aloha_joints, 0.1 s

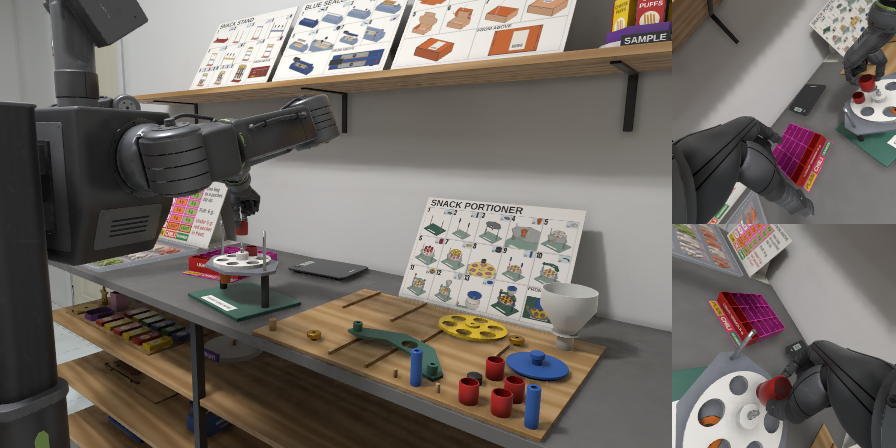R joints 104 13 -107 99 65 -61 76, 524 71 207, 0 -1 -100, 93 36 -1, 17, tips 13 19 104, 13 58 105, 6 38 53, -8 35 47, -18 35 42. L joints 120 76 -103 108 95 -67 11, 503 323 331, 0 0 -100, -92 39 0, 54, tips 13 6 104, 12 -85 105, 5 -36 62, -8 -34 55, -18 -32 50. Torso joints 753. Base. Camera -448 -795 420, 85 50 -16, 51 -86 1
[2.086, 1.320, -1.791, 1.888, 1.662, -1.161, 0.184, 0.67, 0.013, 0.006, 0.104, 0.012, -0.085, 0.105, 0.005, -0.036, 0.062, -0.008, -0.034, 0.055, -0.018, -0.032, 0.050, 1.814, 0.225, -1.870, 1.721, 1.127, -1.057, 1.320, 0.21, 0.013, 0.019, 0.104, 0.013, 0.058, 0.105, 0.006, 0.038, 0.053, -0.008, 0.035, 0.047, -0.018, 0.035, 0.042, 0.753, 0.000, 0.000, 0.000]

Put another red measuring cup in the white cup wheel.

[2.087, 1.320, -1.791, 1.890, 1.662, -1.161, 0.186, 0.68, 0.013, 0.006, 0.104, 0.012, -0.085, 0.105, 0.005, -0.036, 0.061, -0.008, -0.034, 0.055, -0.018, -0.033, 0.050, 1.734, 0.115, -1.894, 1.627, 1.048, -1.040, 1.378, 0.02, 0.013, 0.029, 0.102, 0.014, 0.048, 0.103, 0.006, 0.038, 0.053, -0.008, 0.036, 0.047, -0.018, 0.034, 0.043, 0.753, 0.000, 0.000, 0.000]
